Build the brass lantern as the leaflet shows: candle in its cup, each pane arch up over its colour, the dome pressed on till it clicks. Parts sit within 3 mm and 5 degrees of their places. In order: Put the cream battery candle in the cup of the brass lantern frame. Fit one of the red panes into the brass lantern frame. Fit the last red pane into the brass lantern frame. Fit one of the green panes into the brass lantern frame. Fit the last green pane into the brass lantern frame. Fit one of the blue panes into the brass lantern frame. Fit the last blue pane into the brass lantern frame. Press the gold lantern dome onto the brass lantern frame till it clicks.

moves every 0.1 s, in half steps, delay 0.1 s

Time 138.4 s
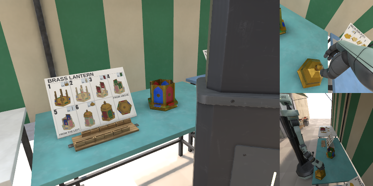C519 R630576510500600500484500599048t519523649i531590650m508590650r487548579e596543411

R503530501i500501500
R500518500t500503500i500499500m500498500r500500499
Rt500501500m500499500r500500499
Rt500502500i500499500m500499500
Rt500505499i500497500m500497499r500500499
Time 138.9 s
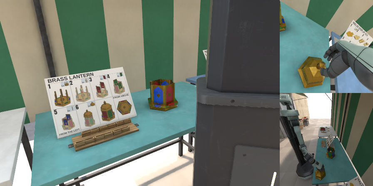C519 R630580510500600500484500599042t519527648i531588650m508587650r487548579e595543410

Rt500499500i500499500m500499500r500500501
Ri500499500
hold
hold
R500522500
R500542500
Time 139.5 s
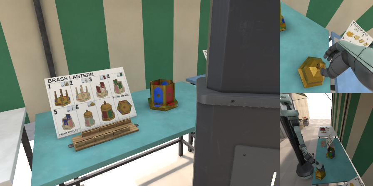C519 R630582510500600500484500599043t519525648i531587650m508587650r487548580e595544410

R499544498
R500536500
R500520500
R500504500
hold
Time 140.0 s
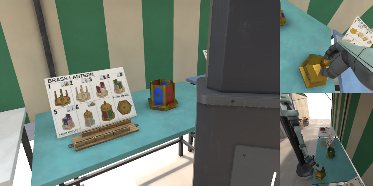C519 R630590510500600500484500599043t519525648i531587650m508587650r487548580e594544409

Rt500501500i500499500m500498500
R500500500t500504500i500496500m500495500
hold
Rt500504500i500496500m500495500
Rt500503500i500496500m500495500
Rt500503500i500496500m500495500
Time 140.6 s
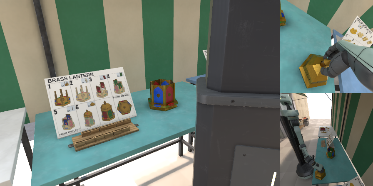C519 R630590510500600500484500599032t520530648i531582650m508580650r487548580e594544409

Rt500503500i500496500m500495500
Rt500504500i500496500m500495500
Rt500504500i500496500m500495500
Rt500504500i500496500m500495500
Rt500504500i500496500m500500499
